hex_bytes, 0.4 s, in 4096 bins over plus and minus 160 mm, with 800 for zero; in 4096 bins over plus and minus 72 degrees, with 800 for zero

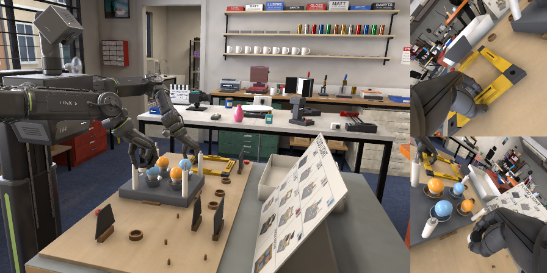R -174 319 853, -1 100 -1, 96 1 28, 19, tips 13 22 104, 19 53 105, 5 54 105, -9 35 47, -18 35 43. L -51 452 1269, 0 100 0, -97 0 26, 20, tips 13 -24 105, 19 -57 105, 4 -57 105, -9 -35 47, -18 -35 43. Base. Camera 476, 1 26 97, 100 -3 0

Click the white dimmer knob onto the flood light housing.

C857E871A800800800F2B800800800800800800800800800800800800800800800800800800800800800EDD800800800800800800800800800800800800800800800800800800
